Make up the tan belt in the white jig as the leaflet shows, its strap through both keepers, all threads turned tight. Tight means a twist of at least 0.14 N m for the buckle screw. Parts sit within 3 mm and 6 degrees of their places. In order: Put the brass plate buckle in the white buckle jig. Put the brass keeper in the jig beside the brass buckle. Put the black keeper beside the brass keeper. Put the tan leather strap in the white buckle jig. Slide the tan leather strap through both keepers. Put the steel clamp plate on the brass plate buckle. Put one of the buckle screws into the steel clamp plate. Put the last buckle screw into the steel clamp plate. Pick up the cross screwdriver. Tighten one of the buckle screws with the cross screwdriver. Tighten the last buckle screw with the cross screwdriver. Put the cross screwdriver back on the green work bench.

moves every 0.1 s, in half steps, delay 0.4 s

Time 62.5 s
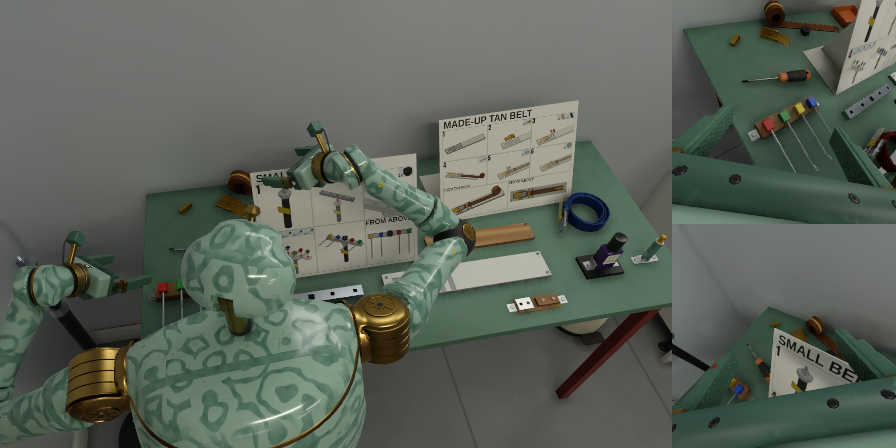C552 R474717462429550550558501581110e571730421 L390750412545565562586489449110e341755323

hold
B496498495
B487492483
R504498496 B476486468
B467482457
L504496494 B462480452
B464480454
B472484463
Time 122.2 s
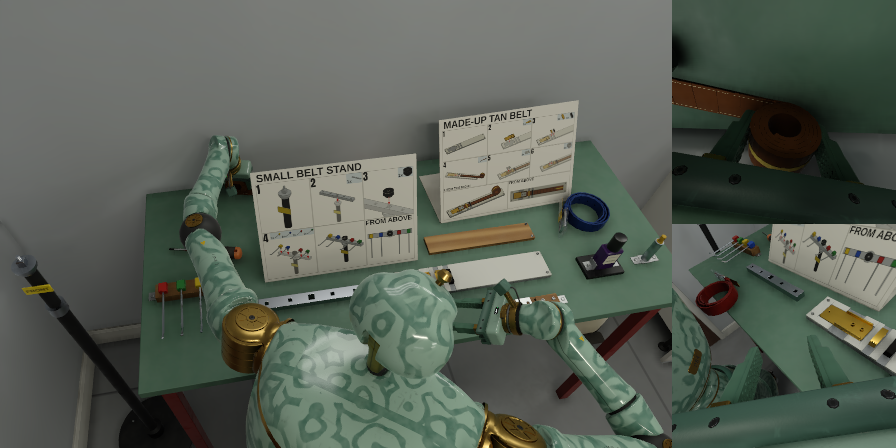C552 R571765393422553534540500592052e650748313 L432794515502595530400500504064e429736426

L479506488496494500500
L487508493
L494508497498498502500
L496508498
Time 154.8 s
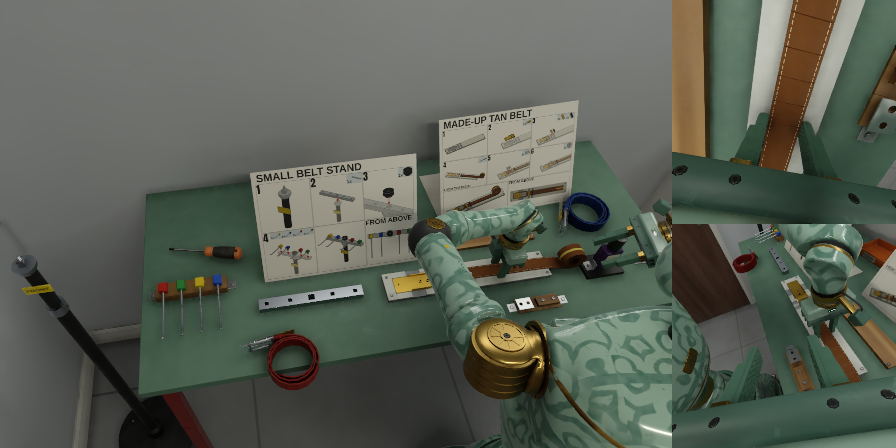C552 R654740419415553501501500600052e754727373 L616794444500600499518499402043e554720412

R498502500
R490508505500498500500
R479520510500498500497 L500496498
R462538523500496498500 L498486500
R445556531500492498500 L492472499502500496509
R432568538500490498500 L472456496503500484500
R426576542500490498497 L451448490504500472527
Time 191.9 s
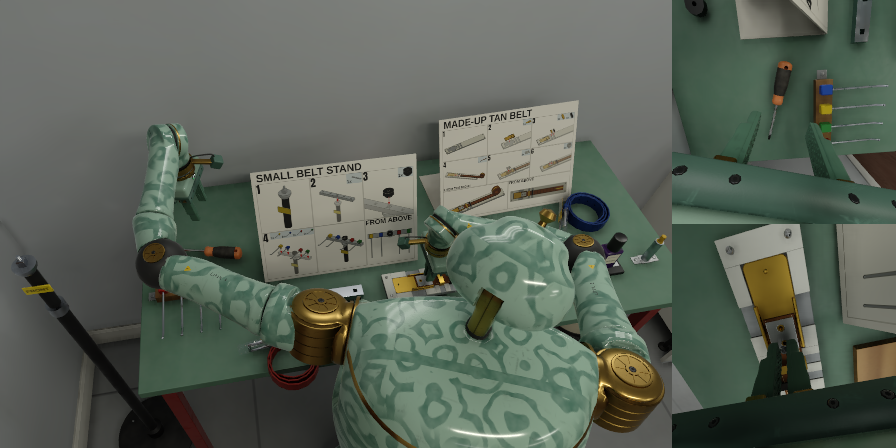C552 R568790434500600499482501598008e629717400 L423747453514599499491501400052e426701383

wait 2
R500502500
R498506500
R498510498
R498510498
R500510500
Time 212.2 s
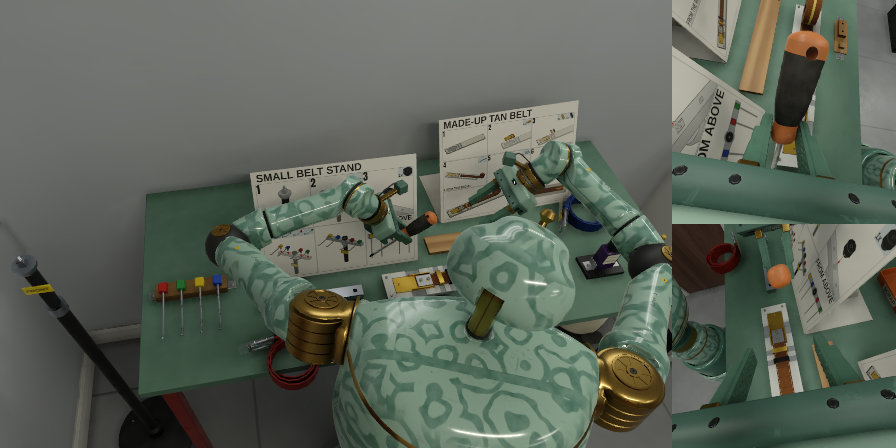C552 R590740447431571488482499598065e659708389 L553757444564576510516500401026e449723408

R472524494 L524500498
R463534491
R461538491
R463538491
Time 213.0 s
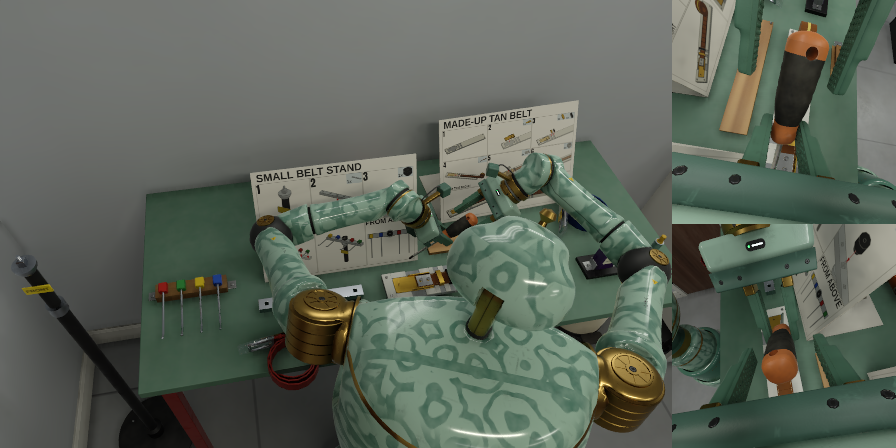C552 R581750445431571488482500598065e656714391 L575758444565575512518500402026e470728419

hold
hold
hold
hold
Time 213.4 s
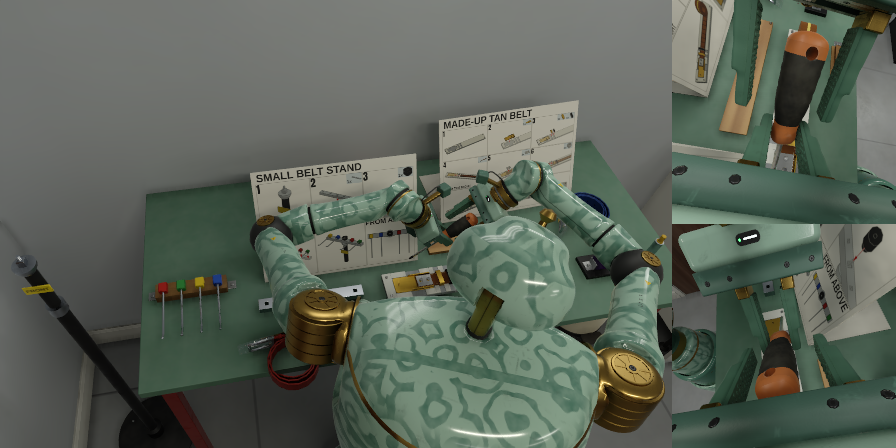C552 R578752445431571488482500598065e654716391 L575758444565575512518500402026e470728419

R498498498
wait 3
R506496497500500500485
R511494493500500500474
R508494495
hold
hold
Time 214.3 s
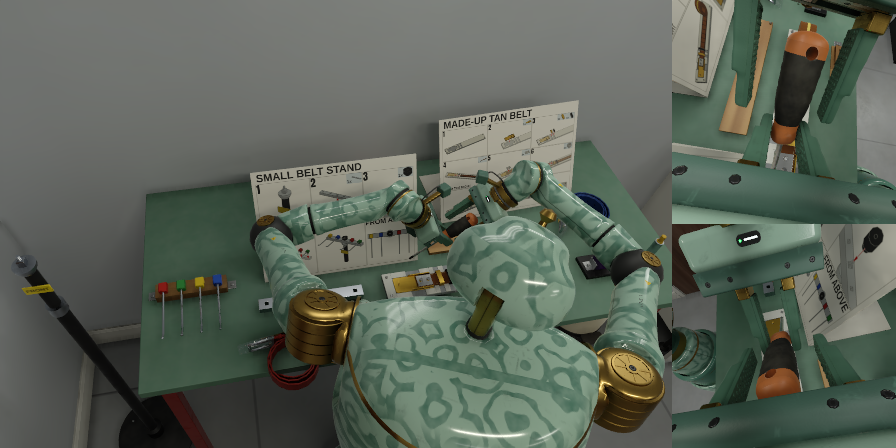C552 R578752445431571488482500598065e655716391 L575758444565575512518500402026e470728419

R500500500500500500461
hold
hold
hold
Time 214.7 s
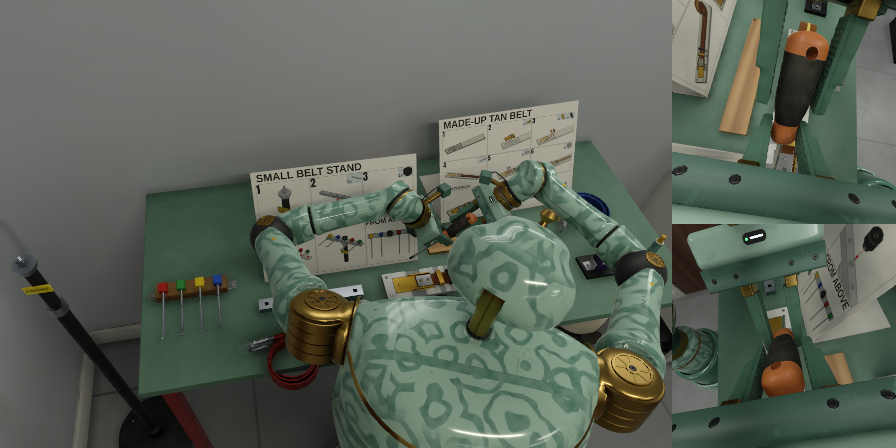C552 R579751444431571488482499598039e656715390 L575758444565575512518500402026e470728419

hold
hold
L500498498500500500534
hold
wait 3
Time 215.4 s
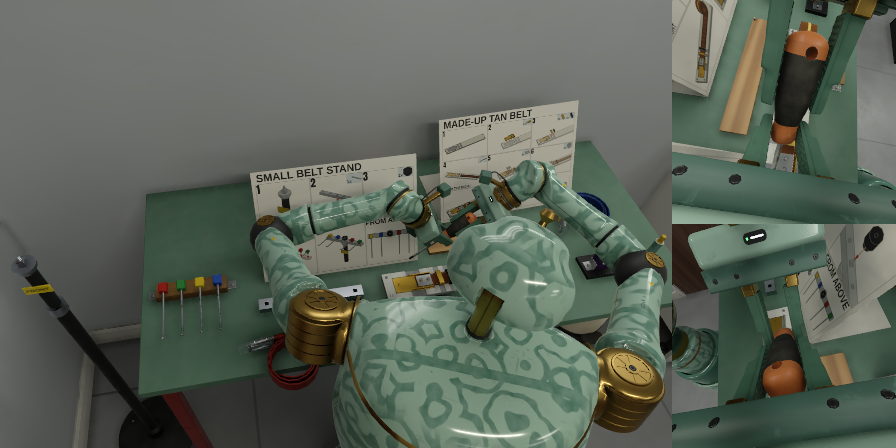C552 R579751444431571488482500598033e656715390 L575759444565575512518500402026e470728419

hold
R500498498 L494494497
L486484497
L472468494
L455452490
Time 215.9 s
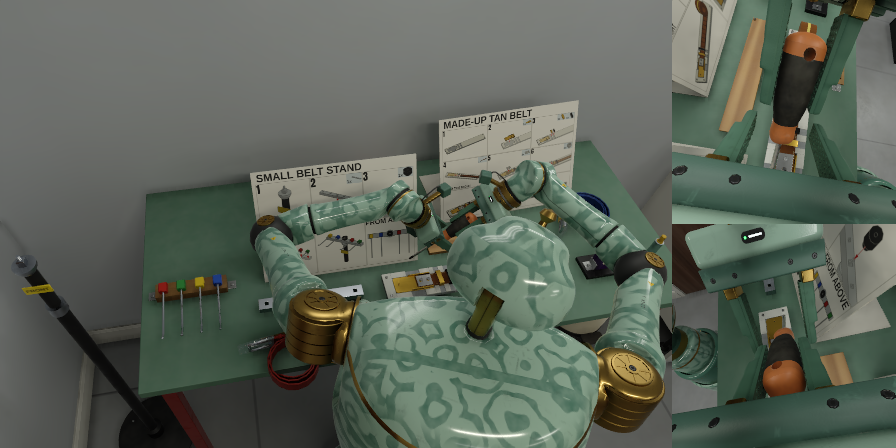C552 R579752444431571488482499598033e656715390 L575758444565575512518500402060e470728419

L439458483502500496508
L428484474503500488500
R496498498500502496500 L427522466502500482513
R492494495503508488500 L435554462502502480500
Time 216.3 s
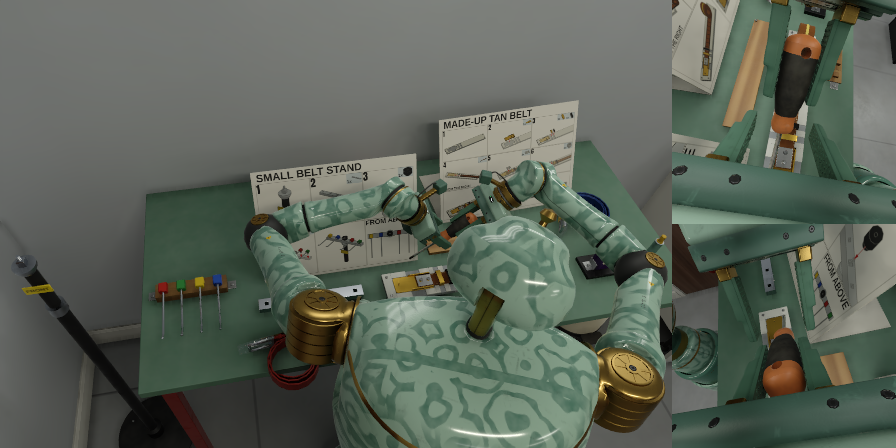C552 R579752444431571488482500598033e656715390 L569752443565575512518500402060e465725418

R487490491504516476500 L453576464504502474515
R479486484503526460500 L476586470505500470500
R472484478501536446500 L498590478505500468514
R468484473497544436500 L515586485507500466500
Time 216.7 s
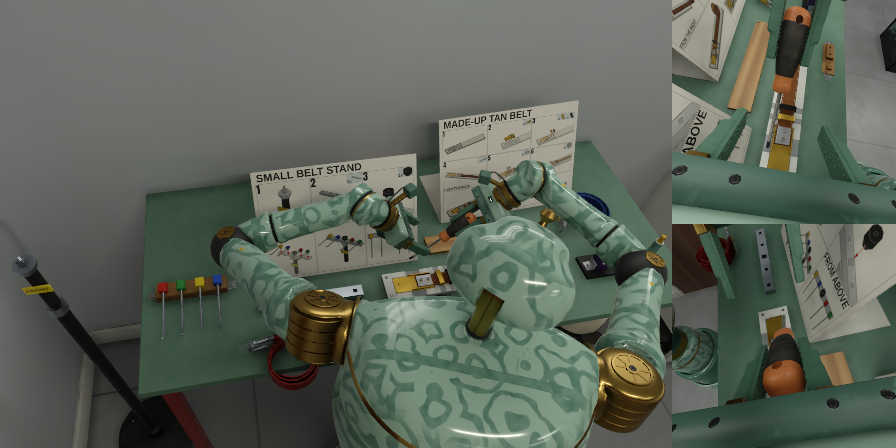C552 R579751444432573489484500599033e656715390 L556753438572568514519500402081e451725409

R468490471494544433500 L523580494506498472500e516548479
R472498472489542439500 L522574500503498486500
R480508476490532455500 L518560502
R487518485494518473500 L514544499
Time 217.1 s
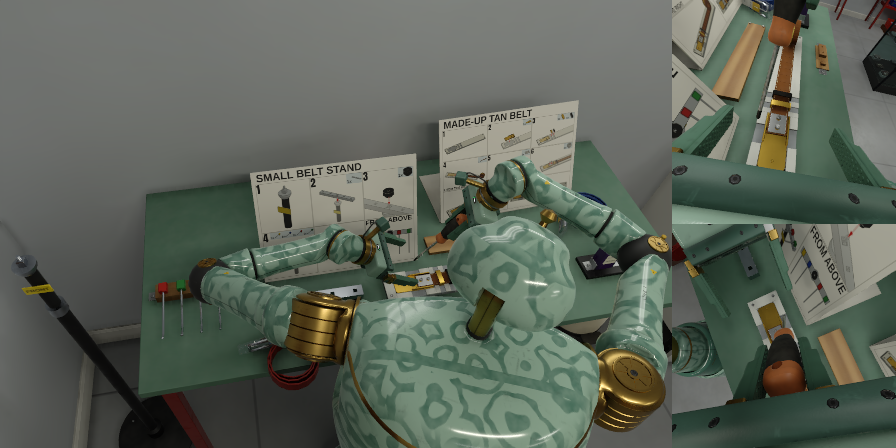C552 R574749440458591502505500600033e654706393 L552772432585551515518500402110e441733393

R495518492497508488500 L508526499
L504510500
hold
hold
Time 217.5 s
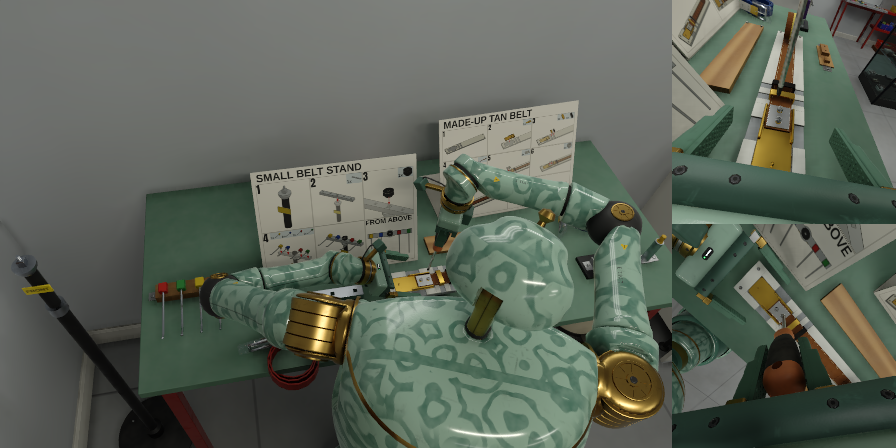C552 R568750435497600502532499595033e635690400 L557787432589542517518500402110e445743391

R500500498500452500500
R500502498500404500500
R500502498500386500500
R500502498498386500500e500490498
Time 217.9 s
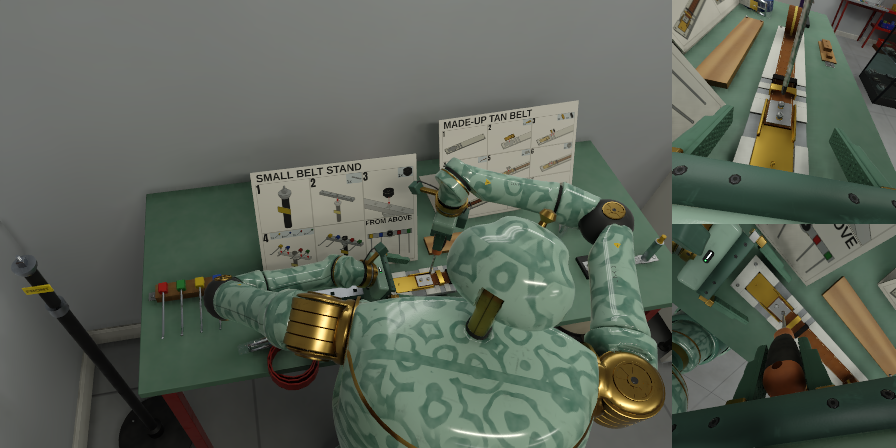C552 R568752435501600501534499594033e632690401 L557789432589542517518500402110e447745390

R500502496498384500500
R500502498500384500500
R500502498500384500500
R500502496498386500500
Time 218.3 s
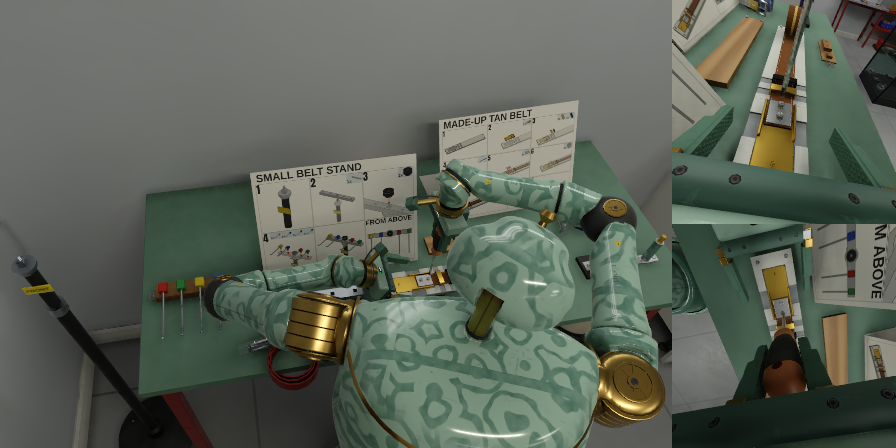C552 R568752434500600501469499595033e631688401 L557789432589542517518500402110e447745390

R502502498498384500500
R502502498500394500500
R502500498500434500500
R502500498500476500500
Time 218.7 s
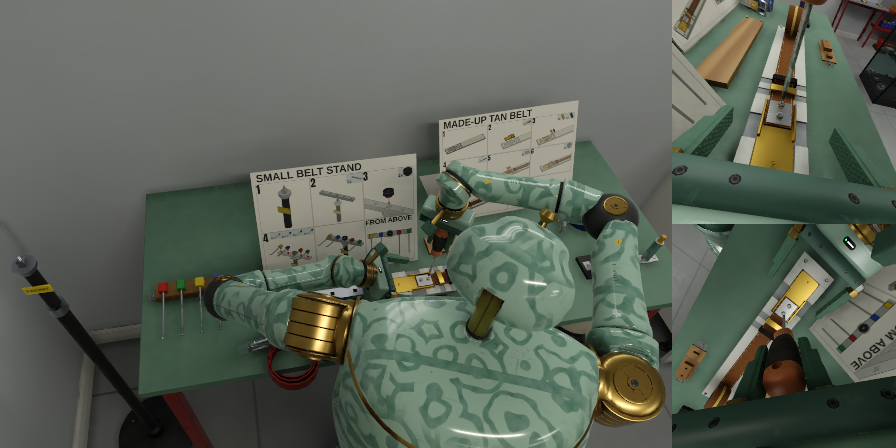C552 R568753434499600500407499537033e631685401 L557789432589542517518501402110e447745390

R500498500500496500500
hold
hold
R498500498
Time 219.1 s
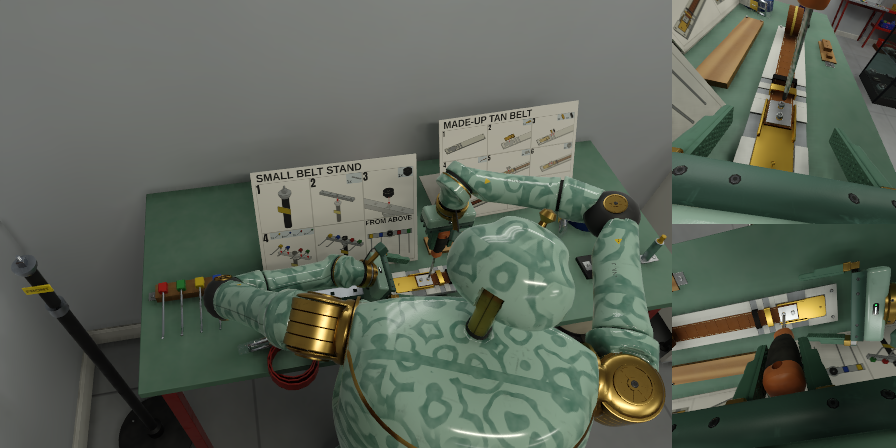C552 R569754434499600500403499477033e631683400 L557789432589542517518500402110e447745390

R498504498
R500506500500498500500
R500506500
R500506498
R500508498502508500500
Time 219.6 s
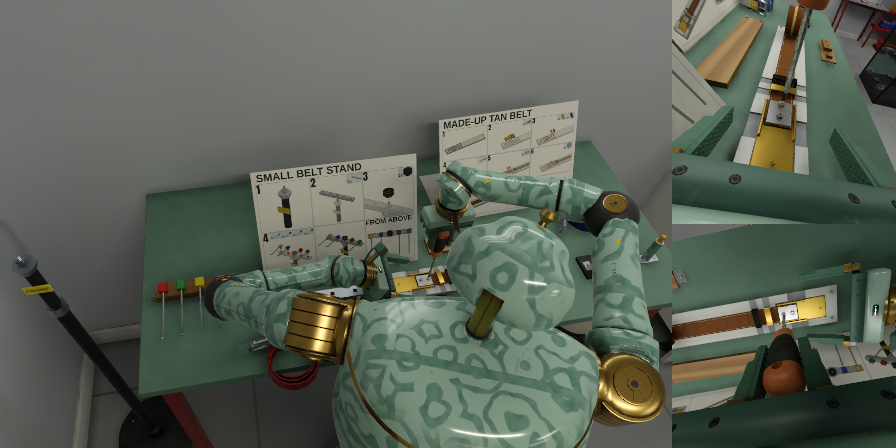C552 R568754434499600500403499476033e630684400 L557789432589542517518501402110e447745390

R500508500500548500500e504518502
R500508502500590500500
R500508502500610500500
R500508500502616500500
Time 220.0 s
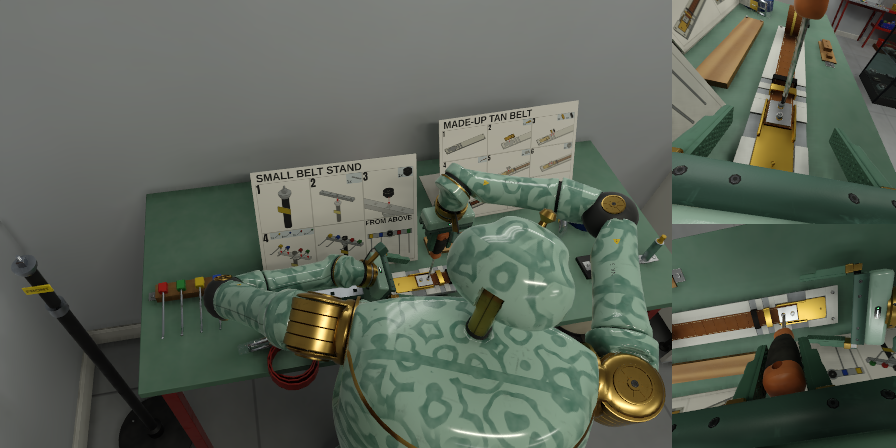C552 R568755434499600500403499476033e630684401 L557789432589542517518501402110e447745390

R500508500502616500500
R502508502500618500500
R502508502500614502500
R502508500500616500500e508528501
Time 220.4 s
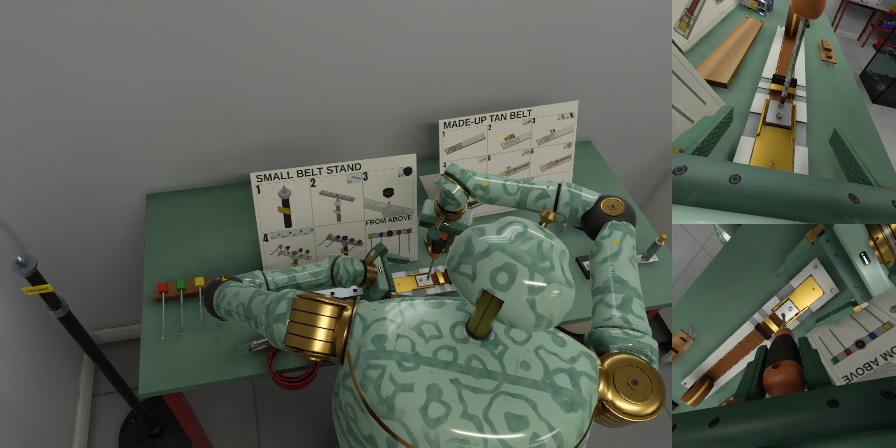C552 R568755434500600500408500540033e631687401 L557789432589542517518501402110e447745390

R502508500500616500500
R502508502500616500500
R502502502502616500500
R502502500502614500500
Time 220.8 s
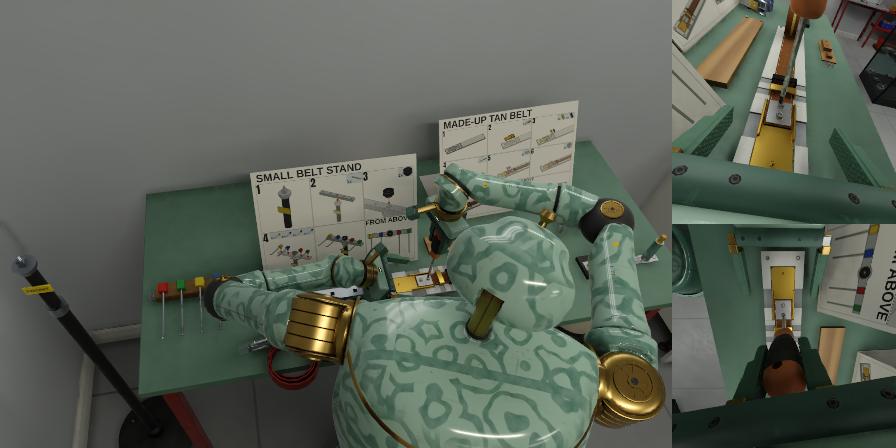C552 R568755434500600501470499595033e631689401 L557789432589542517518501402110e447745390

R502502500502614500500
R502502500502614500500
R502502498502614500500e504530500
R502502498500614500500
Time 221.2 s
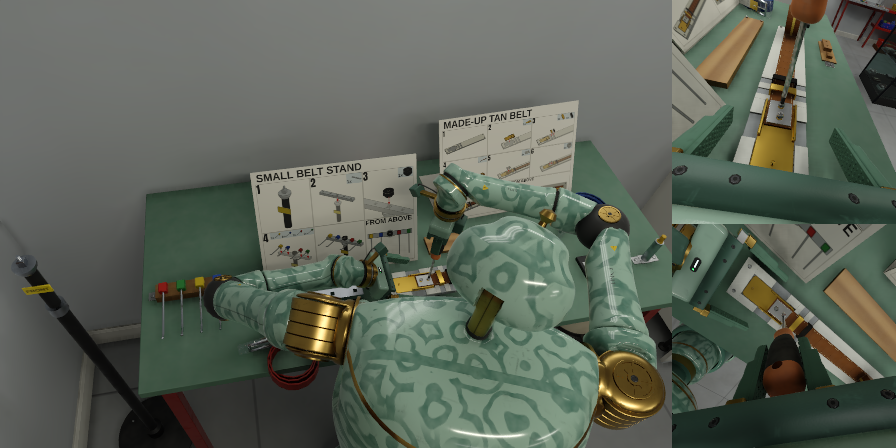C552 R568756435501600500562500579033e632695402 L557789432589542517518501402110e447745390

R502502498500614500500
R500502498500616500500
R500502496500616500500
R500502496500614502500
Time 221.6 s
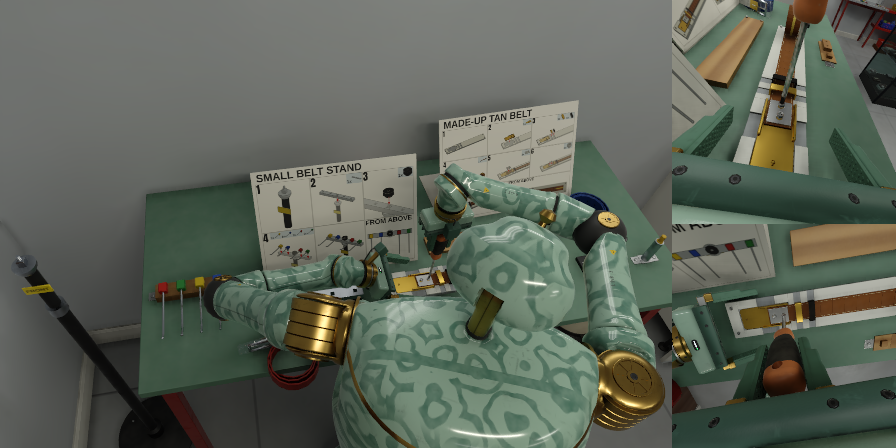C552 R569756435501600500599499517033e632699402 L557789432589542517518501402110e447745390

R500502496500614502500e500536496
R500502498498616502500
R498502498498616502500
R498502496500614502500e498520498
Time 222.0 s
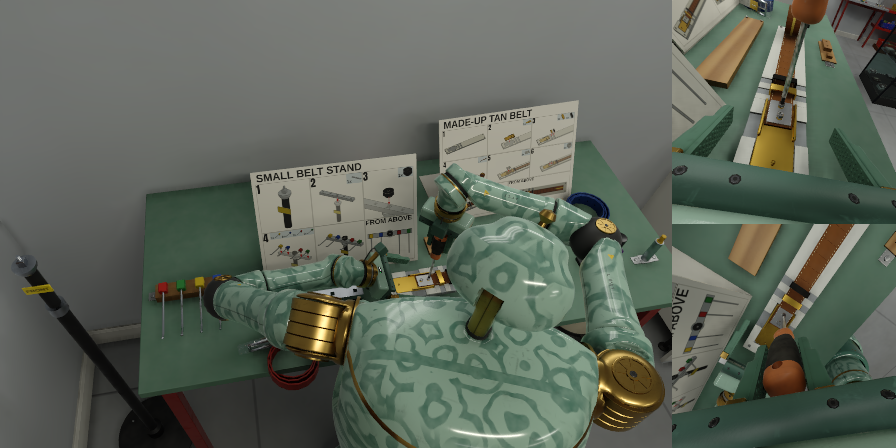C552 R569756434501600500577499436033e632704402 L557789432589542517518501402110e447745390

R498502496500616502500e502508498
R498502498500608502500
R496502498500568502500
hold
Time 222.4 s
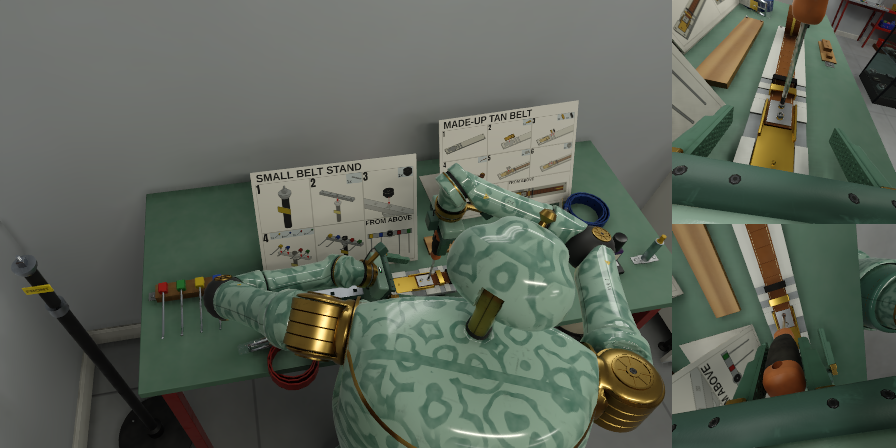C552 R569756434501600500502500400033e632710401 L557789432589542517518500402110e447745390

hold
hold
R500494500498492502500
R502490500498478502500
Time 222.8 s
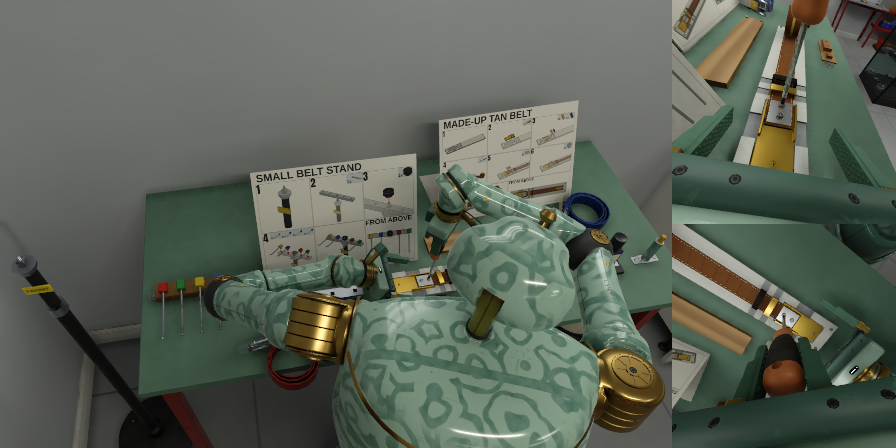C552 R569756434501600500443501418033e631712401 L557789432589542517518500402110e447745390

R502490498500440502500
R502494498500404502500
R502498500500386500500
R500498502500386500500
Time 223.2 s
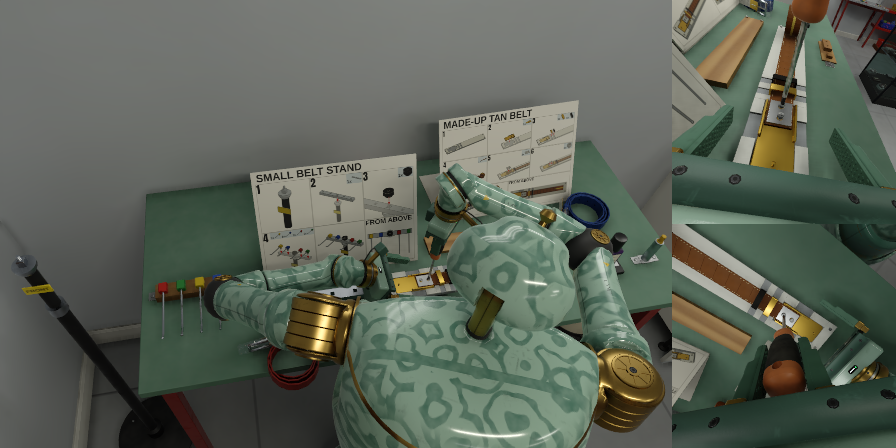C552 R569755434500600499447499415033e631712401 L557789432589542517518500402110e447745390

R500498502500386500500
R500498500500384500500
R500498500500384500500
R500498500500384500500
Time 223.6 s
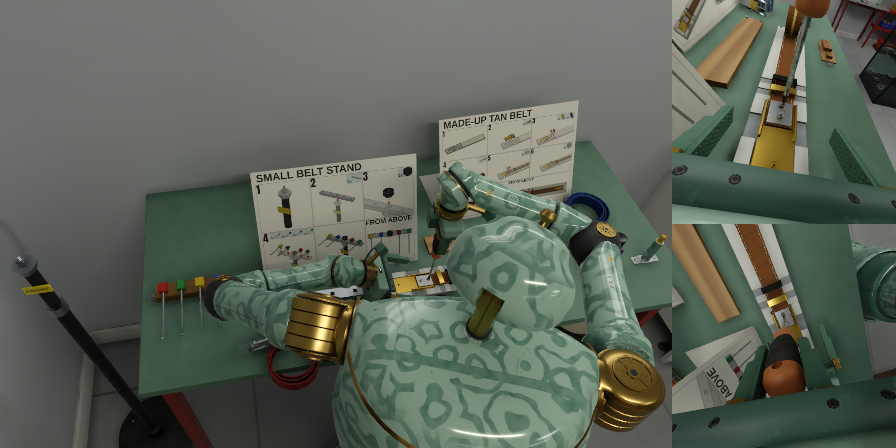C552 R569755434500600499514499401033e633706401 L557789432589542517518501402110e447745390

R498498500500384500500
R498498500500384500500e502484498
R498498500500384502500
R500498500500386502500
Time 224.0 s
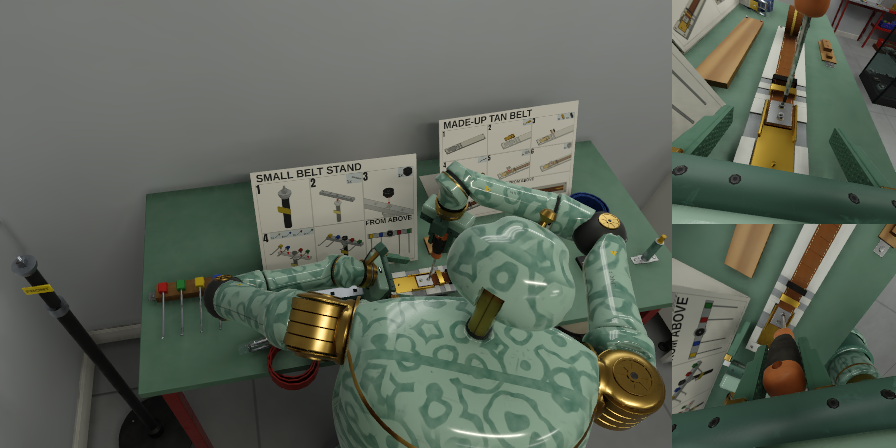C552 R569755434501600499590499456033e632698402 L557789432589542517518501402110e447745390

R500498500500384500500
R498498498500384500500
R498498498500382500500
R498500498500386500500
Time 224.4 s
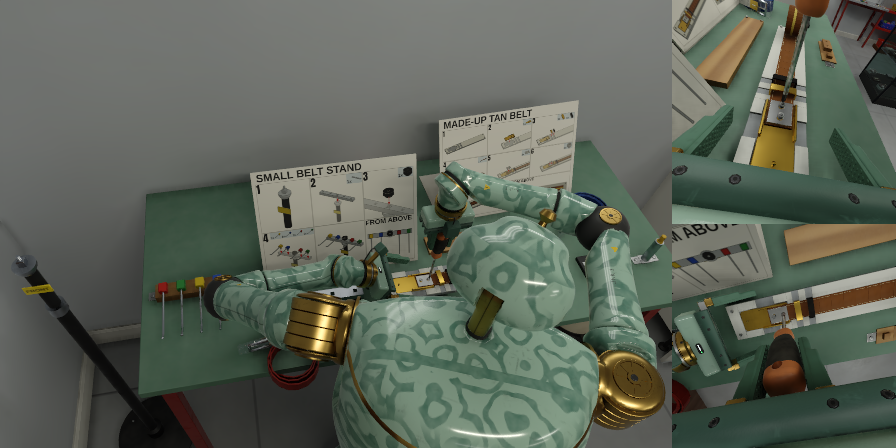C552 R569755435501600500595500530033e632695402 L557789432589542517518500402110e447745390

R500498498500386500500
R500498498500384500500
R500498498500384500500
R500498496498384500500e498494500
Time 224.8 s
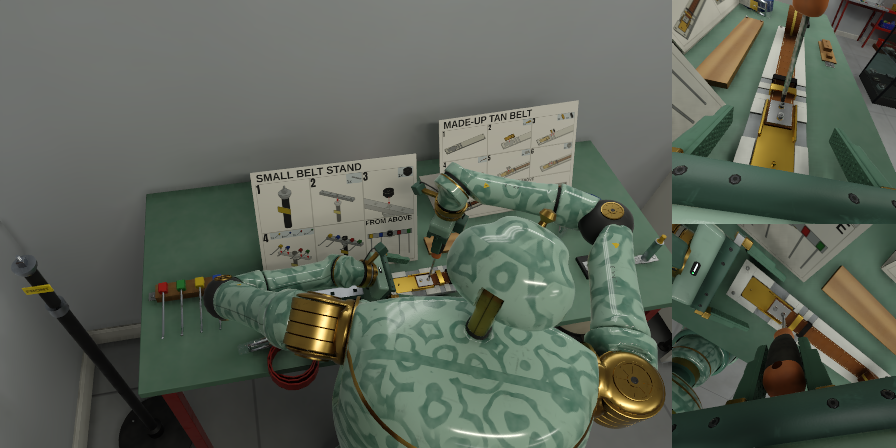C552 R568755434500600501538499592033e632691401 L557789432589542517518500402110e447745390

R500498496498384500500
R502500498500394500500
R500506498500432500500
R500510500500482500500
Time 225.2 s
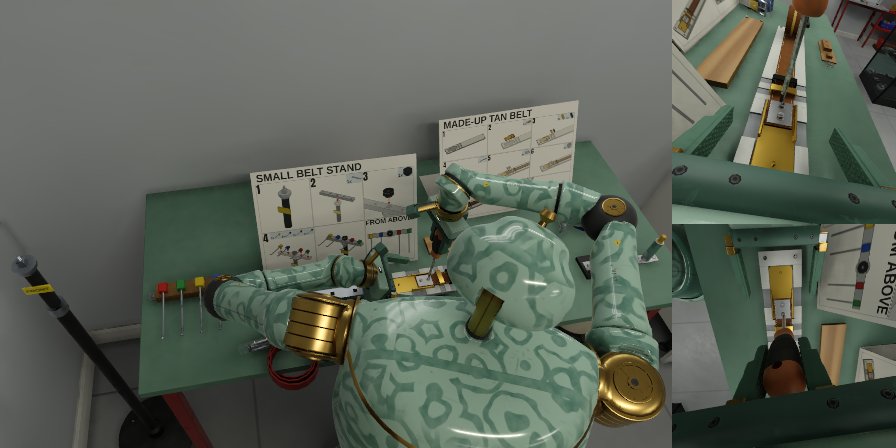C552 R568755434500600501454499589033e631687401 L557789432589542517518500402110e447745390

R500508500500544500500
R500502502500594500500
R500502502502616500500
R500502502502618500500
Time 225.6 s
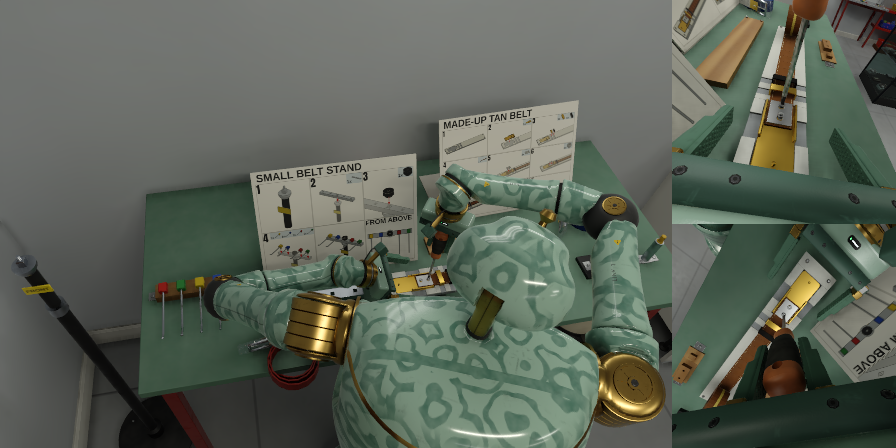C552 R568756434499600500412499547033e631686401 L557789432589542517518501402110e447745390

R502502502502620500500
R502502502502620500500
R502502502500622500500e504526502
R502502502500622500500
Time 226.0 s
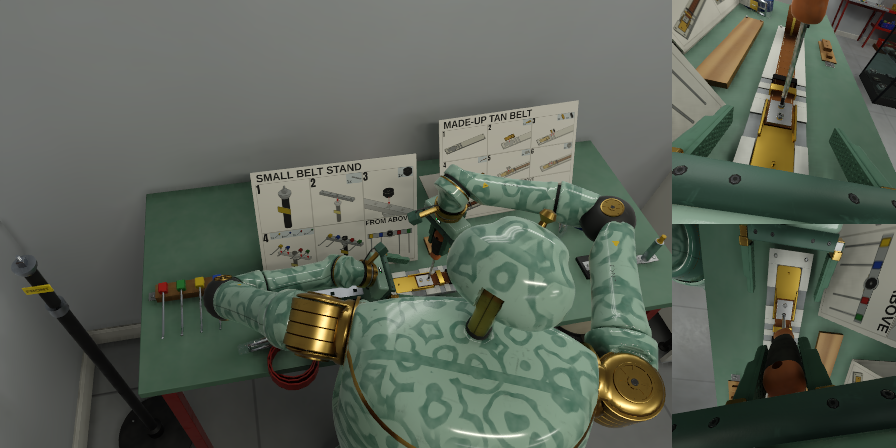C552 R568756434500600500458500591033e631687401 L557789432589542517518501402110e447745390

R502502500502620500500
R502502500502618500500
R502502500500618500500
R502502500500620500500
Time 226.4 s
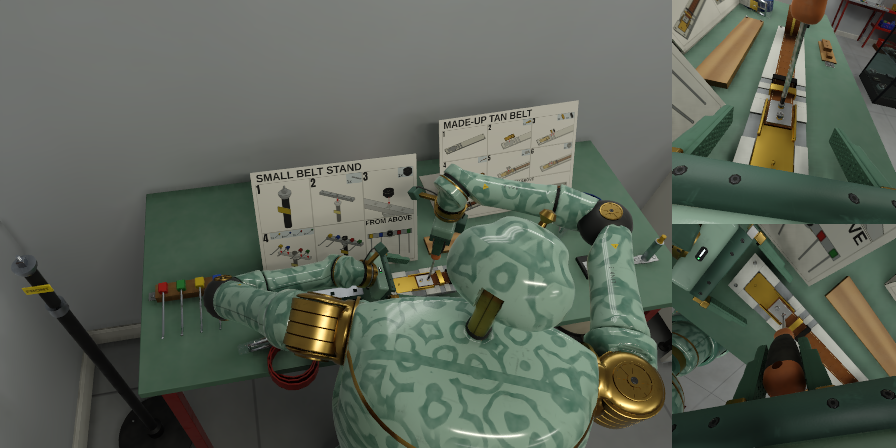C552 R568756435500600500544500590033e631691401 L557789432589542517518501402110e447745390

R502502498500620500500
R502502496500618500500
R502502496500618500500e504532498
R500502498500620500500
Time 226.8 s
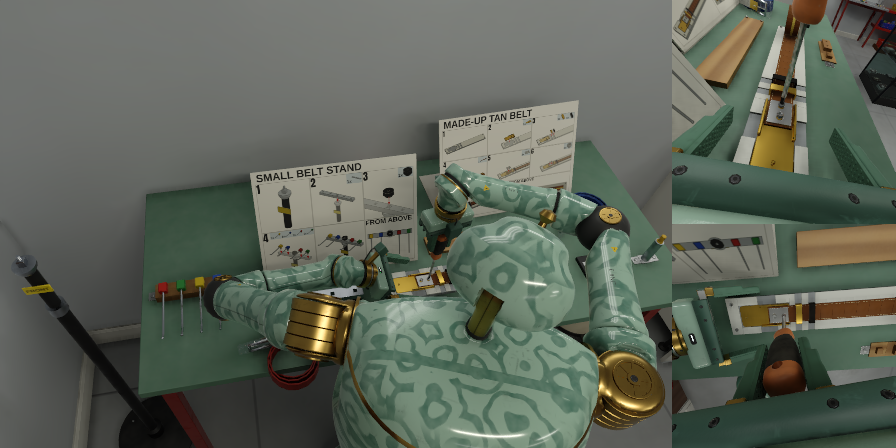C552 R569756435500600500599500512033e632696402 L557789432589542517518501402110e447745390

R500502498498620500500
R500502496498620502500
R500502496500620502500
R498502496500618502500
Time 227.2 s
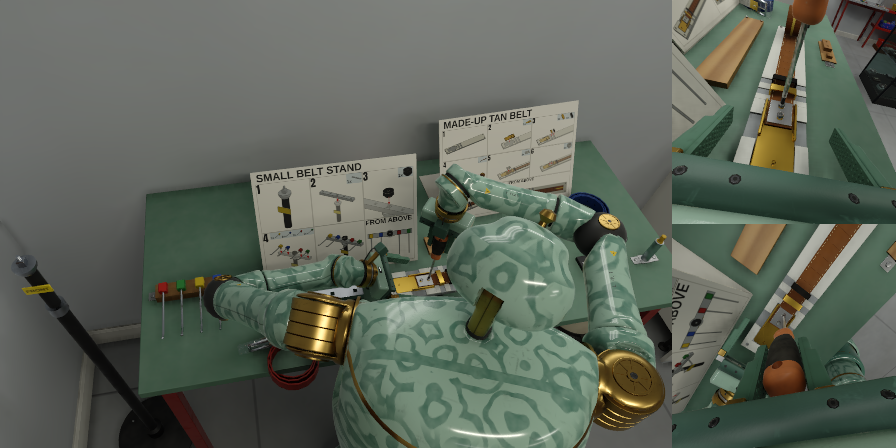C552 R569756434501600500580500440033e633700402 L557789432589542517518500402110e447745390

R498502498498618502500e496540496
R498502498498612502500
R498502498500572502500
hold
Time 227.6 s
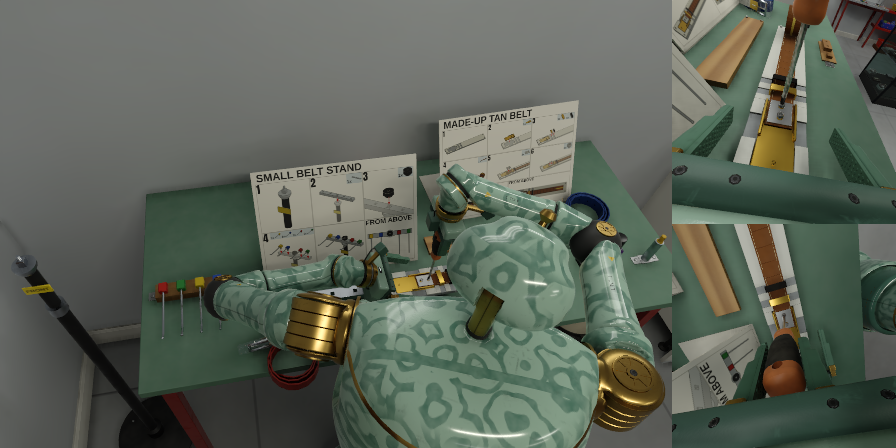C552 R569756434500600500504500400033e633706401 L557789432589542517518500402110e447745390

hold
hold
R498494498500494502500
R500490498500478502500
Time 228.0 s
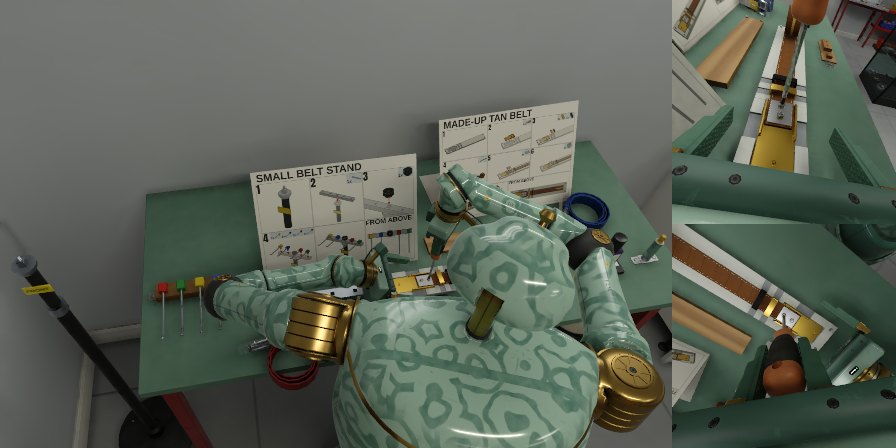C552 R569756434500600500443500418033e632712401 L557789432589542517518501402110e447745390

R500490500500440500500
R502494500500404500500
R502498500500388500500
R502498500500384500500
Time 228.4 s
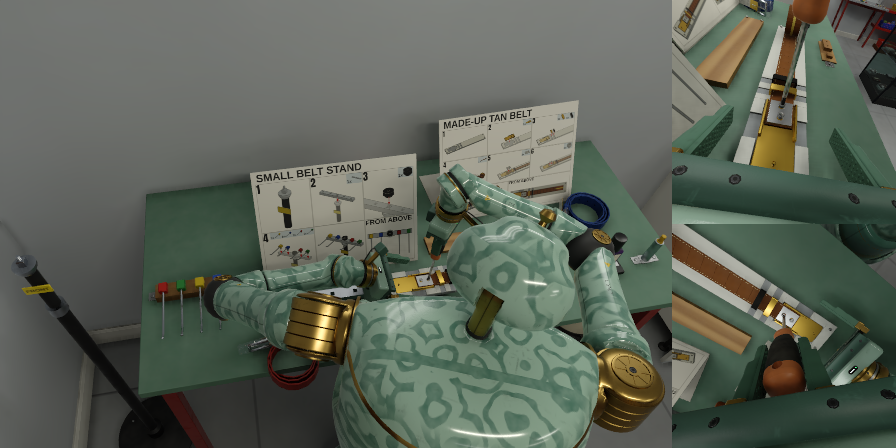C552 R569755434499600500449499414033e632711401 L557789432589542517518500402110e447745390

R500498500500386500500
R500498502500386500500
R500498502500384500500
R500498500500384500500e500480500
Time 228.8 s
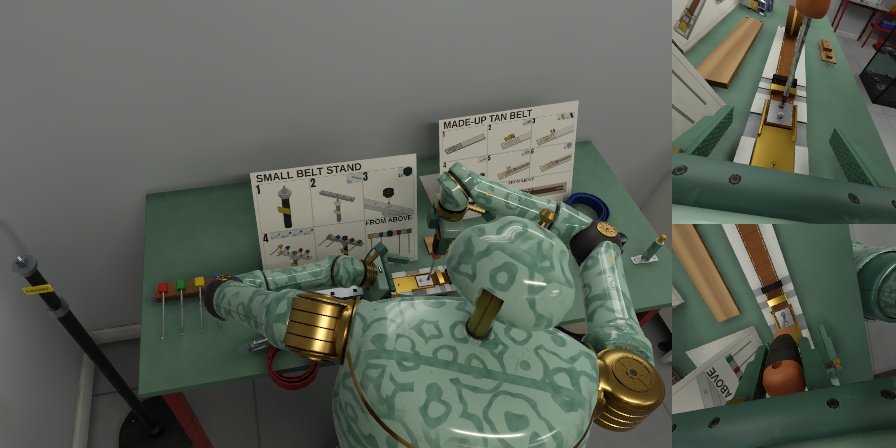C552 R569755434500600499515499401033e633706401 L557789432589542517518501402110e447745390

R498498500500384500500
R498498500500386500500
R498498500500384500500
R498498500500384500500
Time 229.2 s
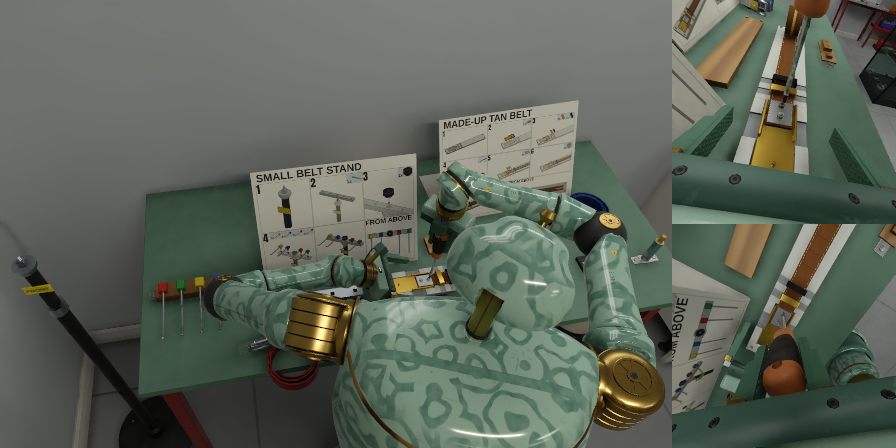C552 R569755434500600499585499447033e633700402 L557789432589542517518500402110e447745390

R500498500500384500500
R500498498500382500500
R498498498500384502500
R498498498500384502500
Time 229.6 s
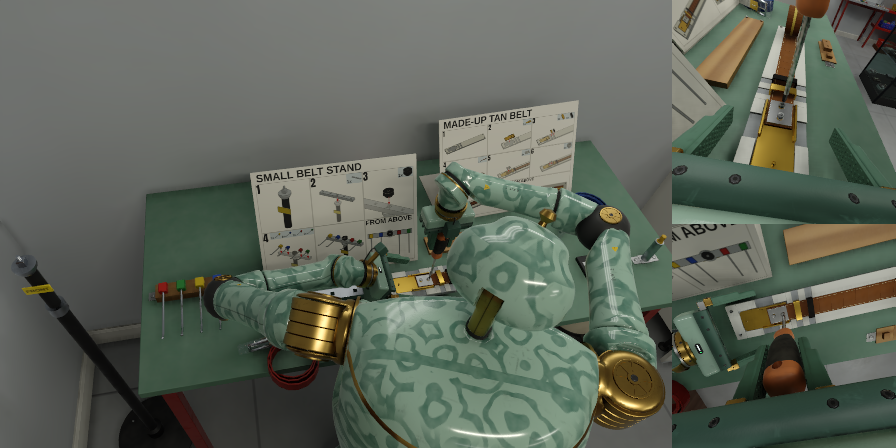C552 R569755435501600500595499530033e632695402 L557789432589542517518500402110e447745390

R500500498500384500500e498492500
R500498498500384500500
R500498498500384500500
R500498498500384500500
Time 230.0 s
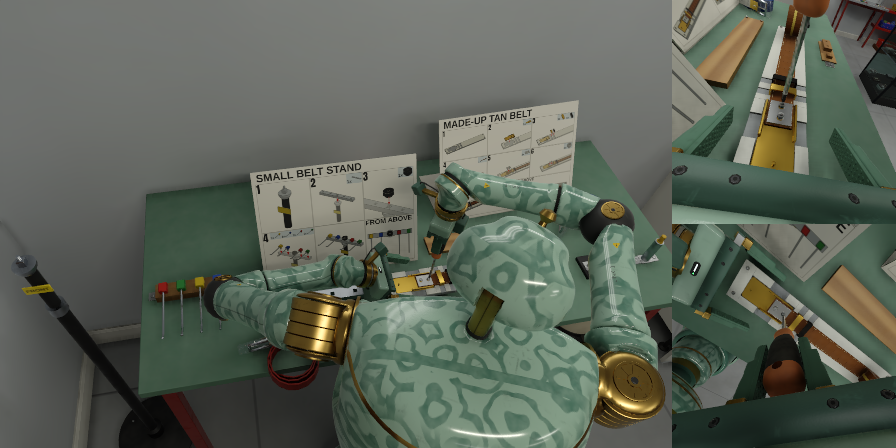C552 R568755434500600501528499596033e632689401 L557789432589542517518500402110e447745390

R500498496500384500500
R500500496500392498500
R500506498500432500500
R500510500498484500500
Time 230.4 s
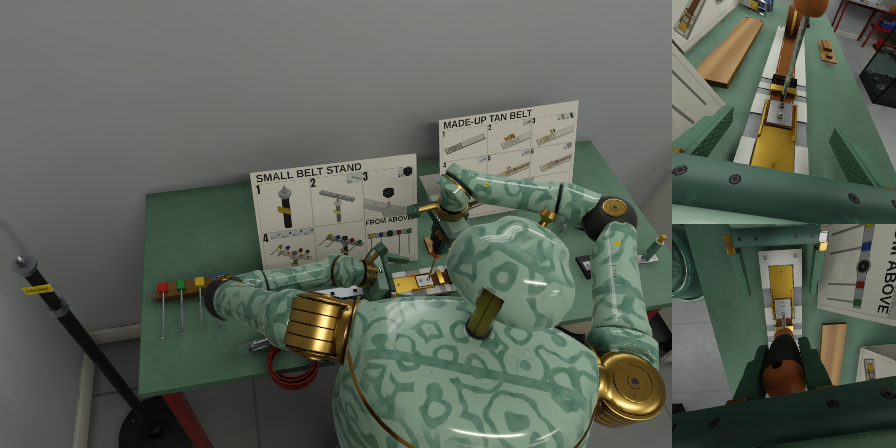C552 R568755434499600501454499589033e632687401 L557789432589542517518501402110e447745390

R500508500500546500500
R500502500500592500500
R500502502500614500500
R502502502500618500500e504520502
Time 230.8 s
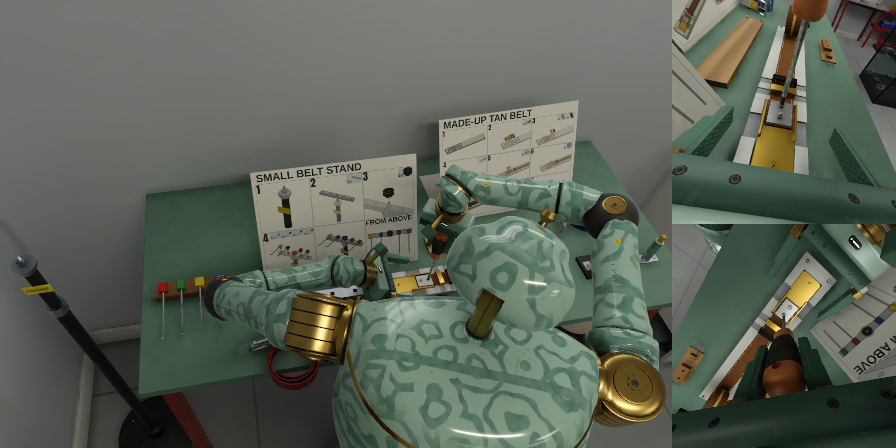C552 R568756434499600500412499547033e631686401 L557789432589542517518500402110e447745390

R502502500502618500500
R502502500502620500500
R502502502500620500500
R502502502500620500500
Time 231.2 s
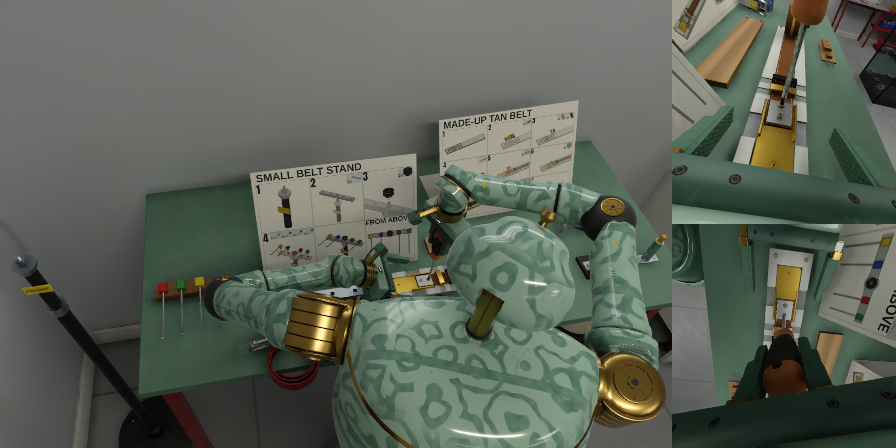C552 R568756434500600500459500591033e631687401 L557789432589542517518500402110e447745390

R502502500500620498500e500522502
R502502500500620498500
R502502498500620500500
R504502498500618500500
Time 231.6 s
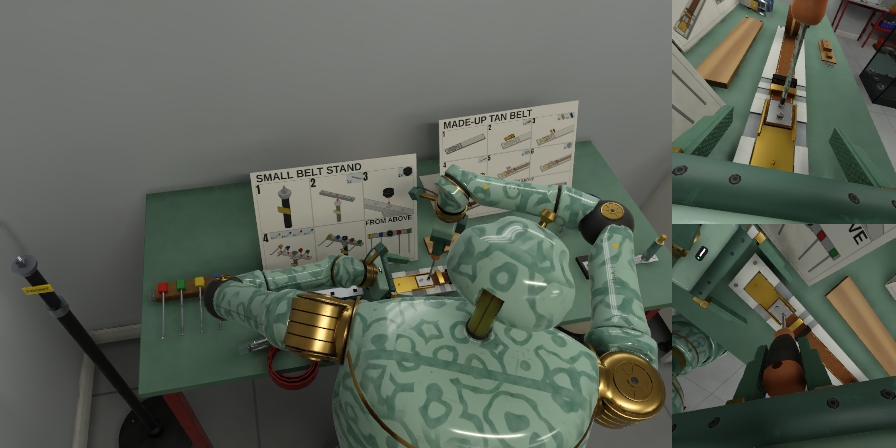C552 R568756434500600500554500584033e632692401 L557789432589542517518501402110e447745390

R502502498500618500500
R502502498498618500500e498530502
R502502496498620500500
R502502496500618500500
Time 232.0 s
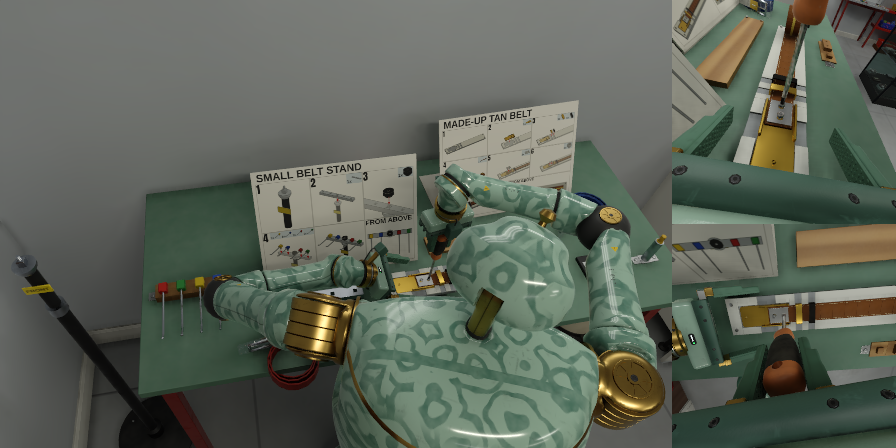C552 R569756435500600500597500523033e632695402 L557789432589542517518501402110e447745390

R500502496500618500500
R500502496498618500500
R500502498498618502500
R500502496498618502500e498538496
